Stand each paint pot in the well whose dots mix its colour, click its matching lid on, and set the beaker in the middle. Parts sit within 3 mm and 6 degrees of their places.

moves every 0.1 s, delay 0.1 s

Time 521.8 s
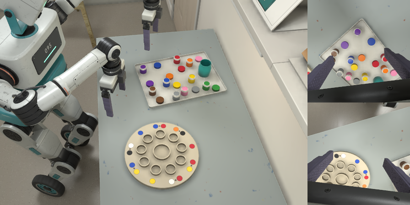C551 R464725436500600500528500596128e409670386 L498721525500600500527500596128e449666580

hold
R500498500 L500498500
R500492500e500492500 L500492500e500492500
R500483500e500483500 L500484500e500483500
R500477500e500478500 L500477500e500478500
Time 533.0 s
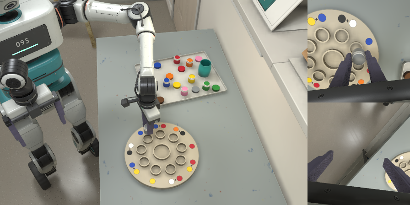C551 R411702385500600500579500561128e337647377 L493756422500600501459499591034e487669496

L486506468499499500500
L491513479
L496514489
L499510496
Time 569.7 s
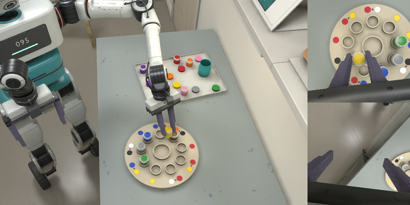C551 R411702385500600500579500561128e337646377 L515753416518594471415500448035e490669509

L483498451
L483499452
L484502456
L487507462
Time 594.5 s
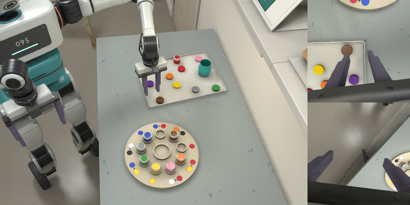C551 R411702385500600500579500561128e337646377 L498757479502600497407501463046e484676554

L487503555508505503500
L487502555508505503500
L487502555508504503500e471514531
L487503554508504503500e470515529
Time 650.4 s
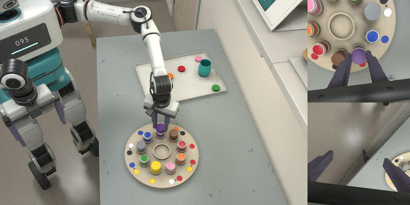C551 R411702385500600500579500561128e337646376 L507760428500600500408500538038e489674499

L501509500
L500508500
L500506500500500500510
L500502500500500500507
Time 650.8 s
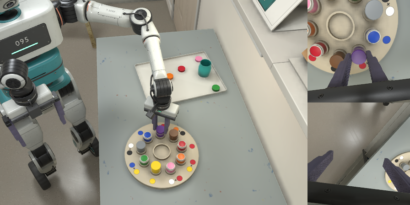C551 R411702385500600500579500561128e337646376 L508764428500600501408500538038e488676498

L500501500
hold
hold
hold
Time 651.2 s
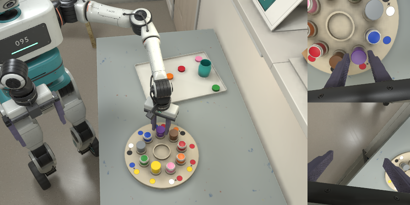C551 R411702385500600500579500561128e337646376 L508764428500600501408500538045e488677498

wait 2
L500496500
L500492500
L500492500
L500494501
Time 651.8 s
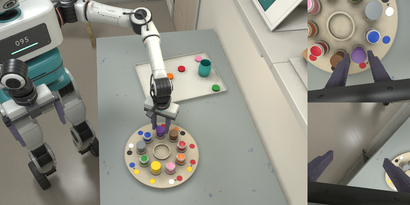C551 R411702385500600500579500561128e337646376 L508762428500600500408500538045e489676498

hold
hold
L500500500500500500468
hold
hold
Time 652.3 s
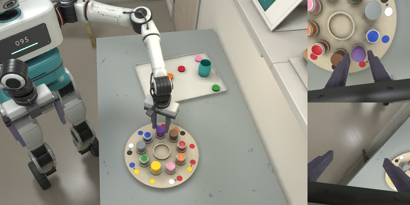C551 R411702385500600500579500561128e337646376 L508761428500600500408500538045e489675499

hold
hold
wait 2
L500502500
L500505500
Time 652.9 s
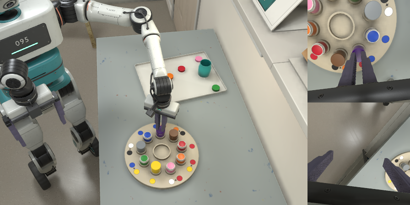C551 R411702385500600500579500561128e337646376 L508761428500600500408500538013e489675499

L499507500
L499508500
L499511501e500501499
L499514501
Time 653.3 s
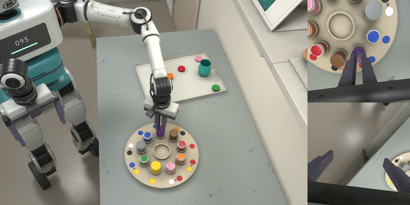C551 R410702385500600500579500561128e337646376 L508762428500600500408500538013e489676498

L499515501
L499516501
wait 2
L499510501
L500502501
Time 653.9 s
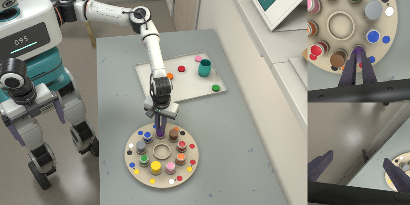C551 R410702386500600500579500561128e337646376 L508762428500600500408500538013e489675498

L500490505
L502479512499500500535
L507481526497499501500
L511492540496499502500
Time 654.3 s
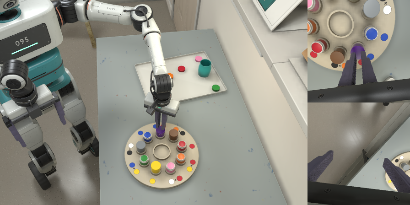C551 R411702385500600500579500561128e337646376 L508758431500600500408500538013e489673502

L514501548495499502500
L514504551495499502500
L513505551496498502500
L513505551496498502500
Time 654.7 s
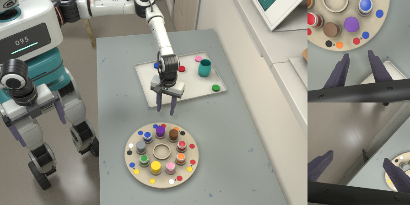C551 R411702385500600500579500561128e337646376 L514757451498600493407501537048e491673525

L514505551496499502500
L514505552496499502500
L513505551495498502500
L514505551495498502500
